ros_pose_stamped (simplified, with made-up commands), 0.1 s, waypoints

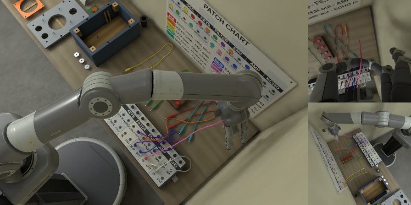R 662 -448 229, -4 -7 -100, -46 -88 8, 0, tips 0 -10 158, 30 94 176, 0 6 161, -30 95 176. Base. Camera 311 -425 1184, 23 22 -95, 66 -75 -2
pose: {position: {x: 0.6624, y: -0.4480, z: 0.2288}, orientation: {x: 0.970, y: -0.239, z: -0.010, w: 0.039}}
gripper: {position: 0.0000}
thumb: {thumb_x: 0.0000, thumb_y: -0.0098, thumb_z: 0.1579}
index: {index_x: 0.0303, index_y: 0.0943, index_z: 0.1762}
middle: {middle_x: 0.0000, middle_y: 0.0061, middle_z: 0.1608}
ring: {ring_x: -0.0303, ring_y: 0.0949, ring_z: 0.1760}
base: {forward: 0.0000, left: 0.0000, turn_left: 0.000}

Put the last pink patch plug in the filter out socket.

pose: {position: {x: 0.6658, y: -0.4475, z: 0.2057}, orientation: {x: 0.971, y: -0.235, z: -0.010, w: 0.038}}
thumb: {thumb_x: 0.0000, thumb_y: 0.0085, thumb_z: 0.1450}
index: {index_x: 0.0303, index_y: 0.0952, index_z: 0.1761}
middle: {middle_x: 0.0000, middle_y: -0.0231, middle_z: 0.1374}
base: {forward: -0.0004, left: 0.0000, turn_left: 0.001}
